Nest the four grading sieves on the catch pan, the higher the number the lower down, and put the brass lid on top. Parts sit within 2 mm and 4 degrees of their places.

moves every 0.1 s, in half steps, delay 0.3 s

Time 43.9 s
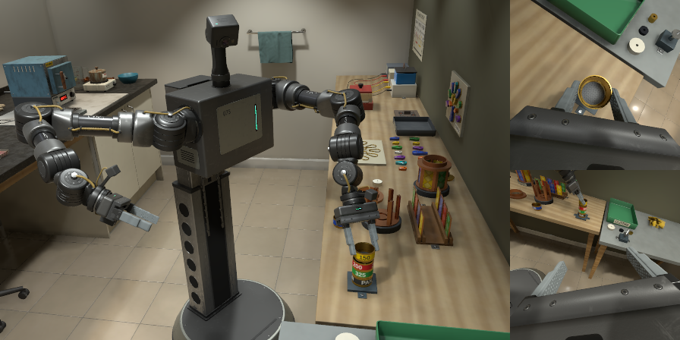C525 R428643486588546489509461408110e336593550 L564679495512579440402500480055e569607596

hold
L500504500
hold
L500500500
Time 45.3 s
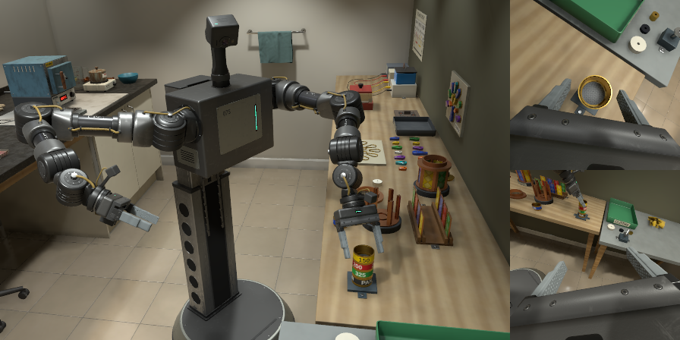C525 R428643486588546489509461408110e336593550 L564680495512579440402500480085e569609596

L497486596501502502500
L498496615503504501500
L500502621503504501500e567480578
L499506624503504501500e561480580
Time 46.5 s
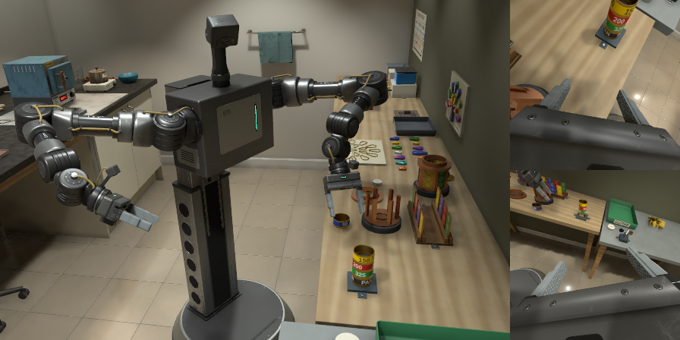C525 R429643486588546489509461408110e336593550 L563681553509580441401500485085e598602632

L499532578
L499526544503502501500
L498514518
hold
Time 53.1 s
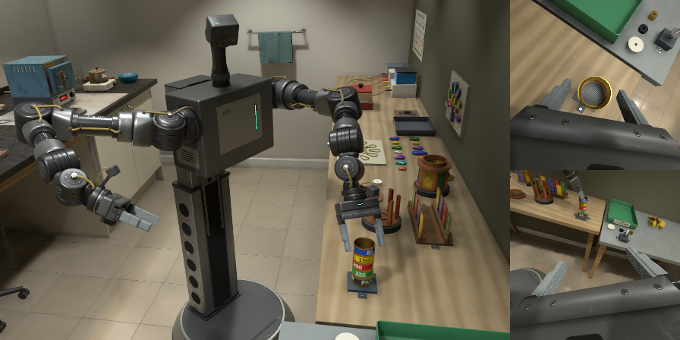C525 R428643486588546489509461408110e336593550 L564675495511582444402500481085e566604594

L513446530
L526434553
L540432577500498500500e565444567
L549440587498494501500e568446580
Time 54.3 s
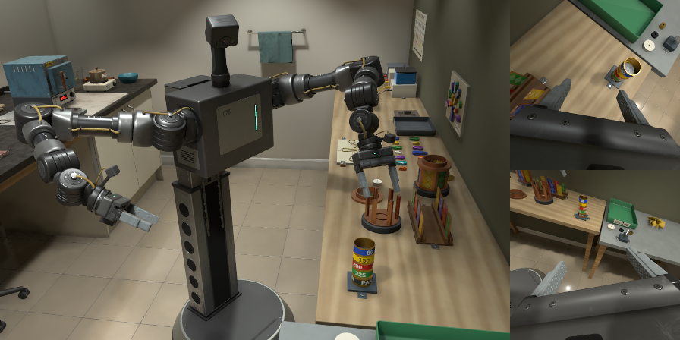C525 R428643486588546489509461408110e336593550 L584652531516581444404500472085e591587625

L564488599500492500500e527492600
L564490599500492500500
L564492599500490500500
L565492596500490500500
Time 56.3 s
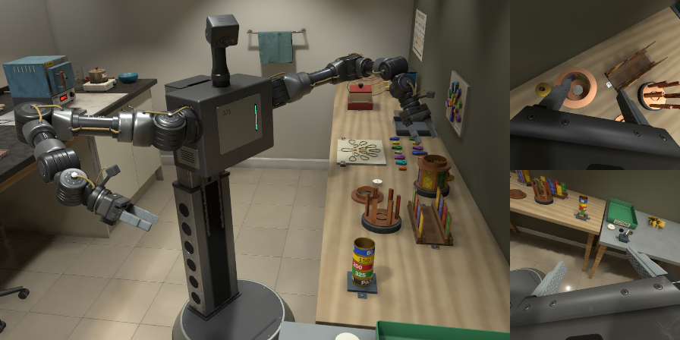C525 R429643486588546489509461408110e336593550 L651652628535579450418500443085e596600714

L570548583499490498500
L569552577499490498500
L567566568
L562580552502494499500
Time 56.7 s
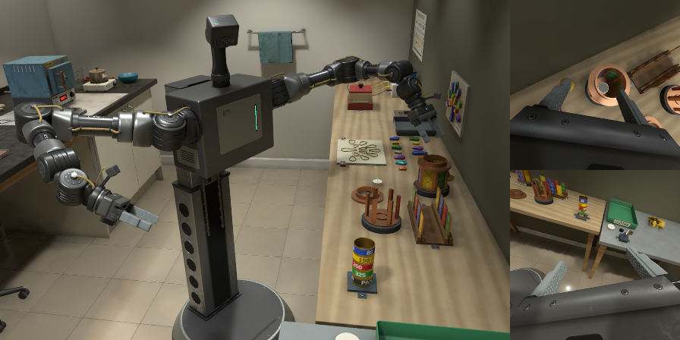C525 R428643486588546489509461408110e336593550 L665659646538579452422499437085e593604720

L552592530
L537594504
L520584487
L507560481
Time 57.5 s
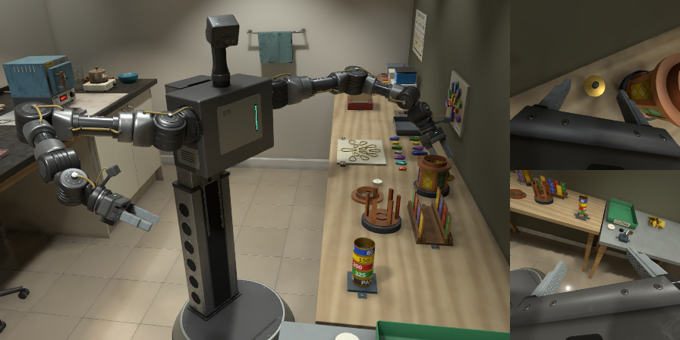C525 R429643486588546489509461408110e336593550 L682688657541579454425500434085e598614713

hold
L508524490500500500460e509506482
L517546482e513514462
L519558478
L517550479
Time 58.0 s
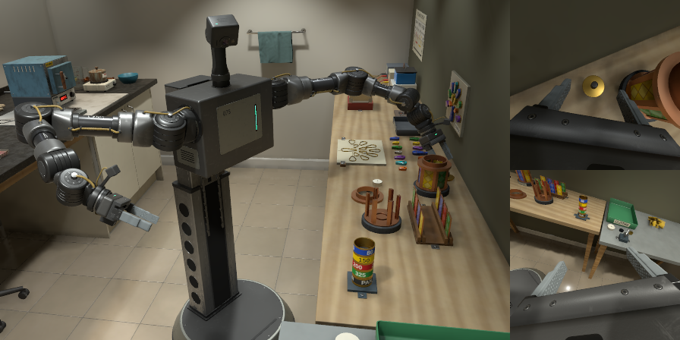C525 R428643486588546489509461408110e336593550 L682688656541579454425500434085e598614712

L508532487
L502510496499500498500
hold
L499498503
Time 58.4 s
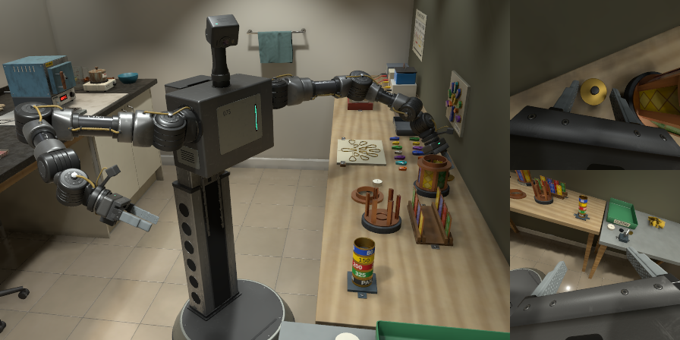C525 R429643486588546489509461408110e336593550 L685698653540579454425500434050e601618704

hold
hold
hold
L500500500
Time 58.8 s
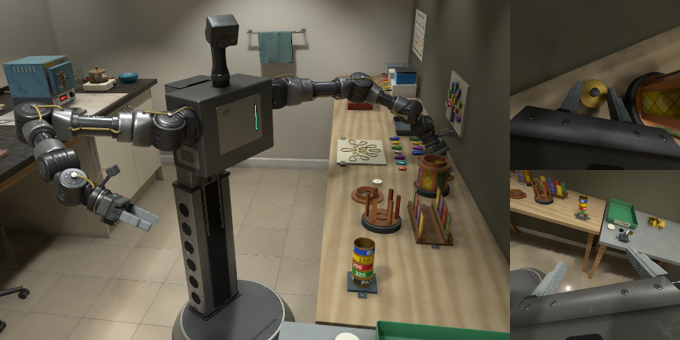C525 R428643486588546489509461408110e336593550 L686699652541579454425500434045e601619704

hold
hold
L500500500500500500460
L500500500500500500460
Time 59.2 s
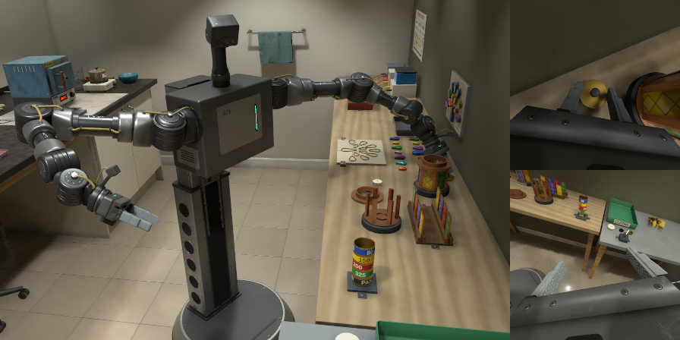C525 R429643486588546489509461408110e336593550 L686700652541579454425500434045e601620704

L500500500500500500460
L500500500500500500468
hold
hold
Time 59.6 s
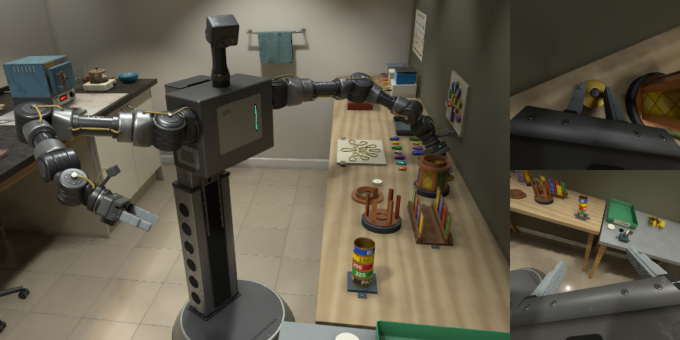C525 R429643486588546489509461408110e336593550 L686700652541579454425500434025e601620704

L498496501
L499480506
L499458510
L498426511
L491404508500502500500
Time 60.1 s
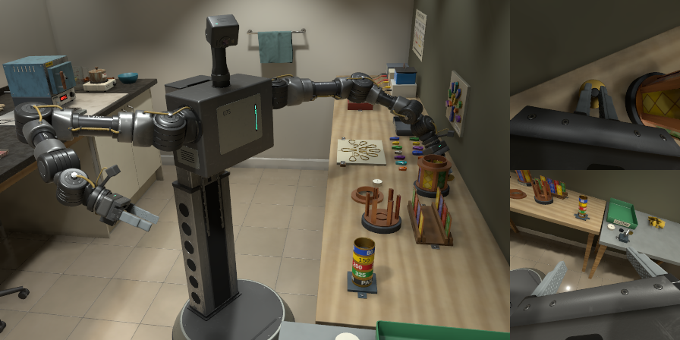C525 R429643486588546489509461408110e336593550 L686699652541579454425500434014e601619704

L482390498500506500500
L472388483501508502500
L464390469501508502500
L457396457498508501500
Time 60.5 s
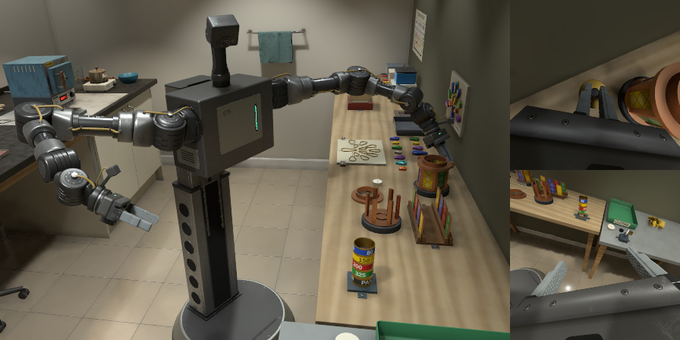C525 R429643486588546489509461408110e336593550 L685684654541578453425500434014e600613709

L451406446498508501500
L445414436500508500500
L442422428501510502500e499462491
L439430423500510500500
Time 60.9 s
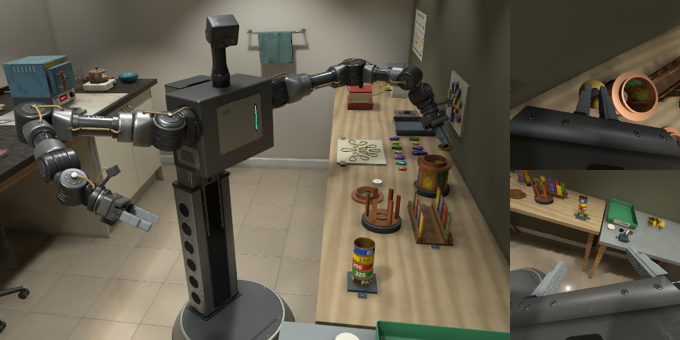C525 R429643486588546489509461408110e336593550 L677663648538578451421500438014e597605713

L435436418500508500500
L435444418501508502500
L435448414501508502500
L434456412500508500500
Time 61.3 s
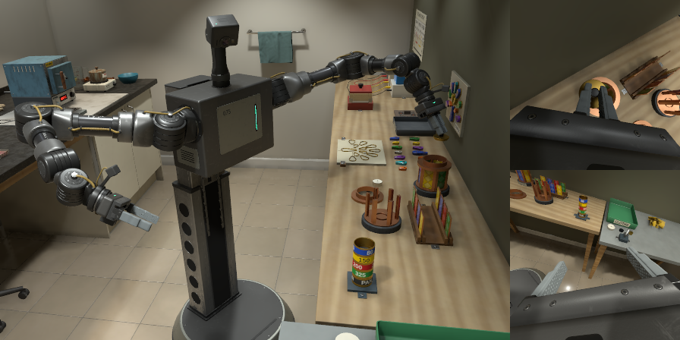C525 R429643486588546489509461408110e336593550 L665648634535579449418500443014e597598712

L432462410500508500500e508468458
L430466407498510501500e508464451
L430470407498508501500
L431474404500508500500
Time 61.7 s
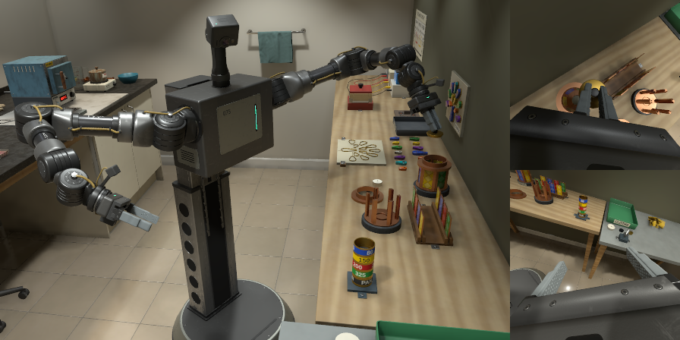C525 R429643486588546489509461408110e336593550 L654639619533579448415500447014e598593706

L432482406500508500500
L431486404500508500500
L431488404500508500500
L428490404500510500500e501472420
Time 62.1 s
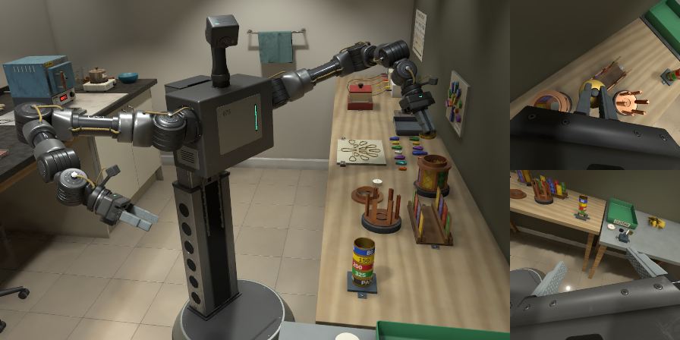C525 R428643486588546489509461408110e336593550 L638632598530579446412500452014e600586695

L428496404498510501500e498476419
L431500404498508501500e495478414
L430504403500508500500
L432506403500508500500
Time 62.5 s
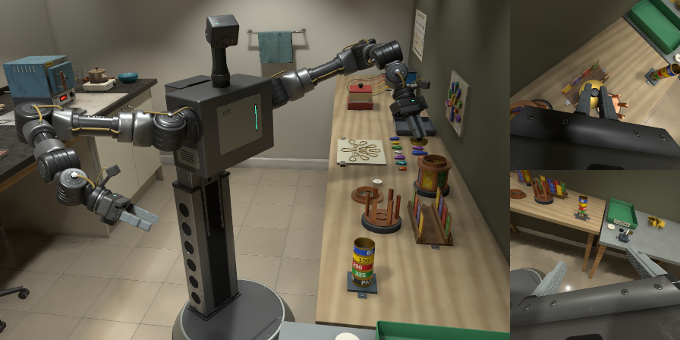C525 R428643486588546489509461408110e336593550 L624630578526579445409500457014e601581680

L432510406500508500500
L431514404500508500500
L432516406500508500500
L431520404498508501500
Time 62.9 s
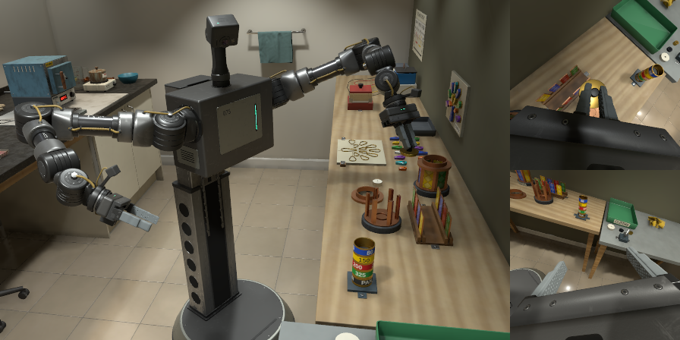C525 R428643486588546489509461408110e336593550 L610631559523579443407500462014e600577662

L433524405497508499500e467504409
L435528407499508498500
L434532409500508500500
L434536409500508500500
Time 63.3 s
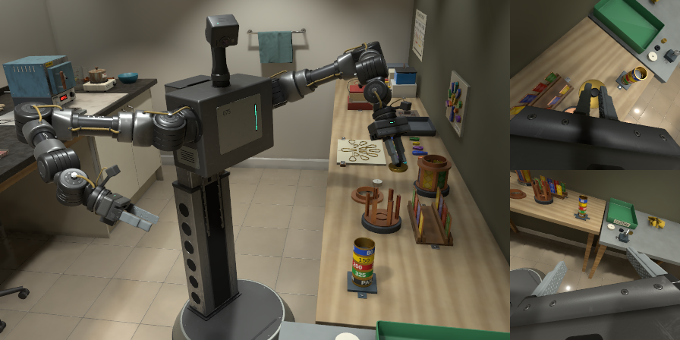C525 R428643486588546489509461408110e336593550 L596635540519579442405500468014e595578642

L435542411500508500500
L438548412499508498500
L440552415499508498500
L441558417497508499500
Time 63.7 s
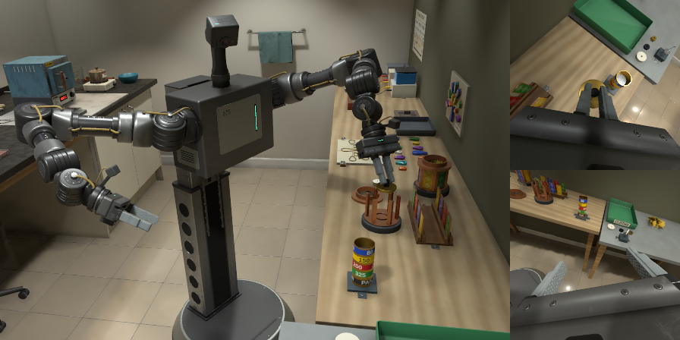C525 R428643486588546489509461408110e336593550 L583642521516579441404500473014e587580624

L445564426498506501500
L452566436500506500500
L467556455
L480542470
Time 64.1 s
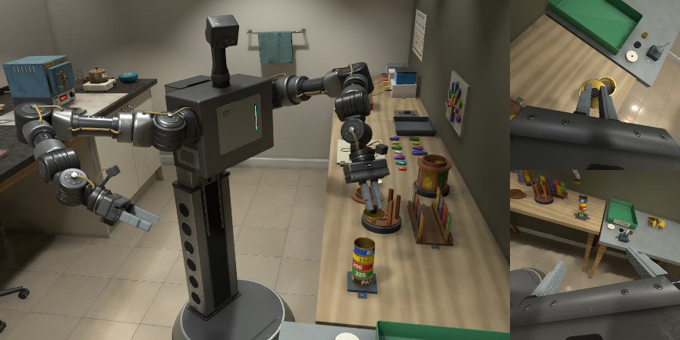C525 R428643486588546489509461408110e336593550 L570653504513579440402500478014e577588607

L492522488
L499508498
hold
hold
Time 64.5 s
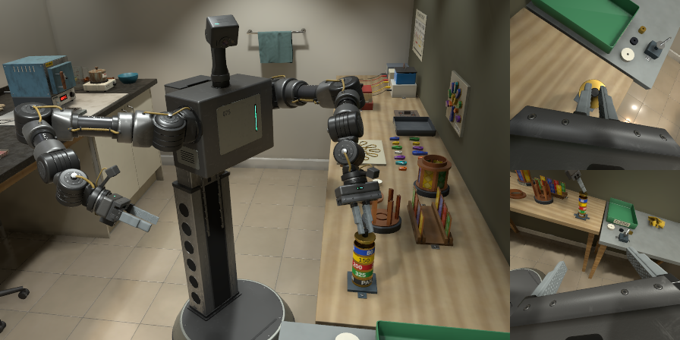C525 R428643485588546489509461408110e336593550 L564663495512579440402500480014e568597597

hold
L500502500
L501506502
L501510502
L501510502
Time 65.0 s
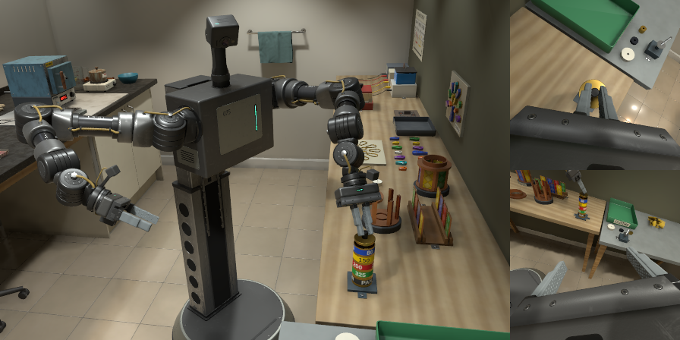C525 R428643486588546489509461408110e336593550 L564664495512579440402500480014e568598596

L500508500
L500508500
L500508500
L500508500
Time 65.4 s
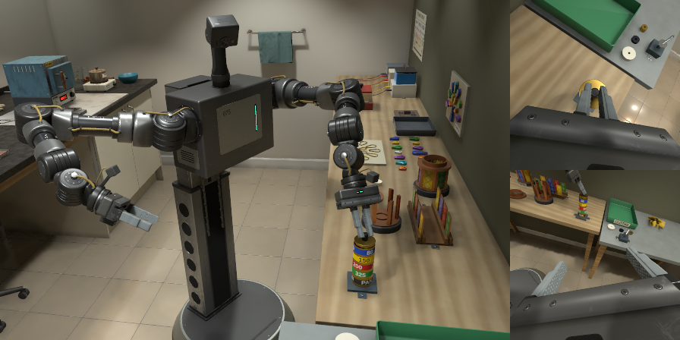C525 R428643486588546489509461408110e336593550 L564666495512579440402500480014e568599596

L500506500
hold
hold
L500500500500500500536
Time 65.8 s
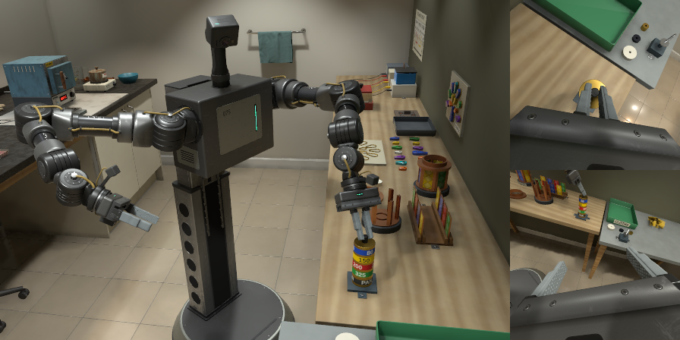C525 R428643486588546489509461408110e336593550 L564667495512579440402500480014e568600596

hold
hold
hold
hold
hold
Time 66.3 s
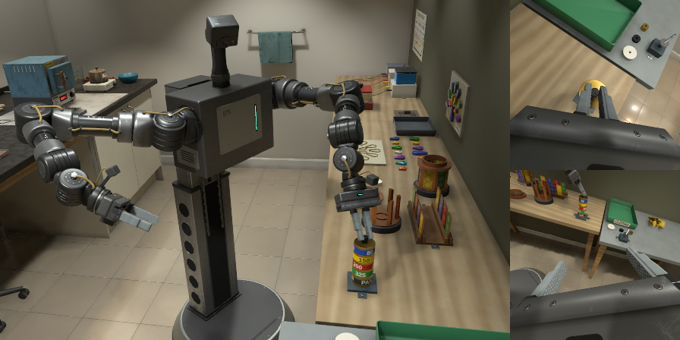C525 R428643486588546489509461408110e336593550 L564667495512579440402500480015e568600596

L499496503
L498480508
L497460517
L495436528
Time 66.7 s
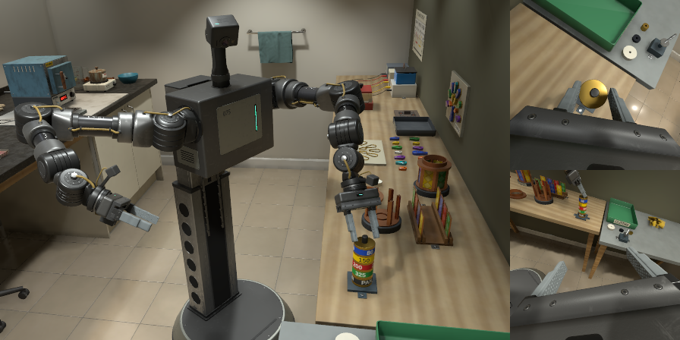C525 R428643486588546489509461408110e336593550 L564668495512579440402500480050e568600596

L494420538
L491414544e517430537
L492422546e516434538
L494438541e514452532
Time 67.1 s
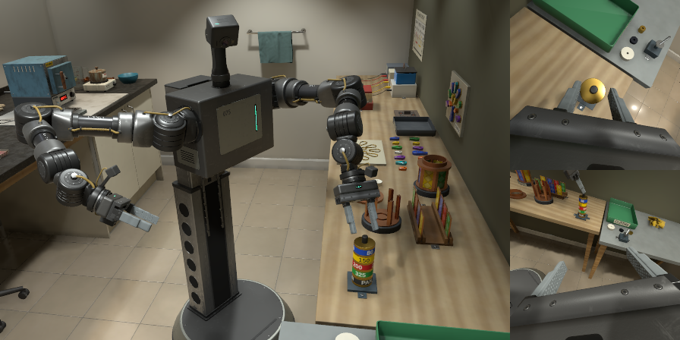C525 R428643485588546489509461408110e336593550 L564663497512579440402500480050e570595599

L494458531
L497480517
L499492506
hold
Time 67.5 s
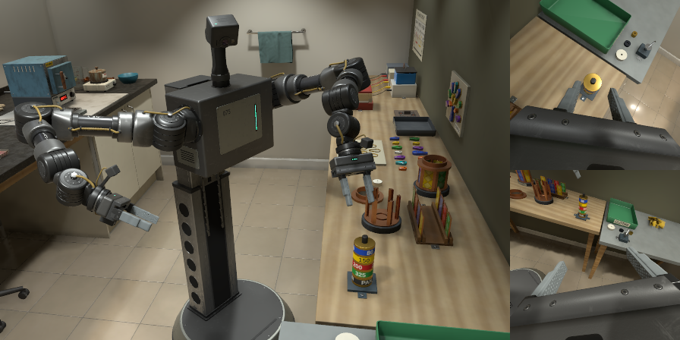C525 R428643486588546489509461408110e336593550 L562645507512579440402500480050e574583606

hold
hold
hold
hold
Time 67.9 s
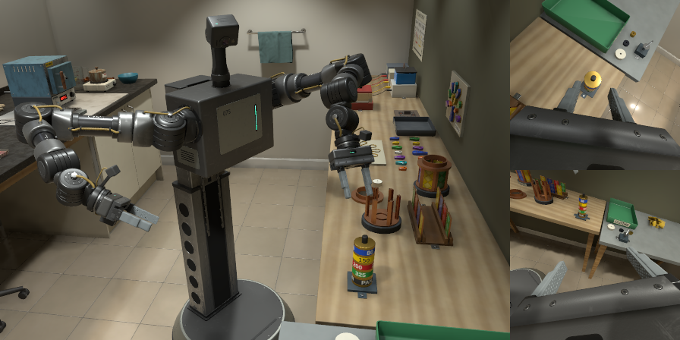C525 R428643486588546489509461408110e336593550 L561642509512579440402500480050e575581608

hold
hold
hold
hold
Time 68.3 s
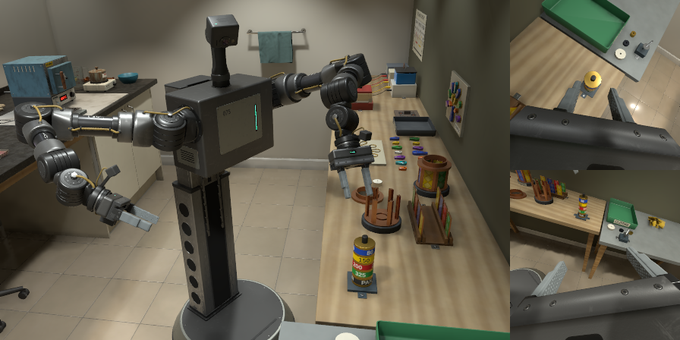C525 R428643486588546489509461408110e336593550 L561642509512579440402500480050e575581608

hold
hold
hold
hold
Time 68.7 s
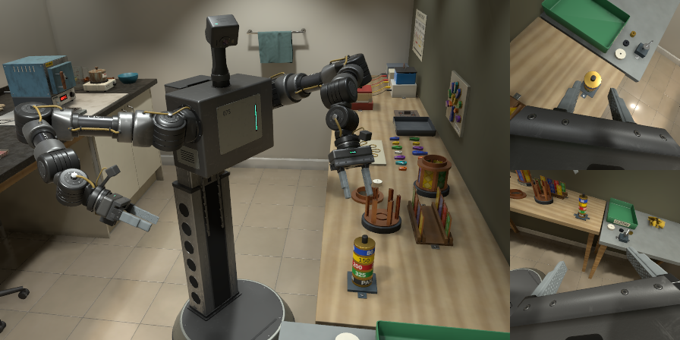C525 R428643486588546489509461408110e336593550 L561642509512579440402500480050e575581608

done
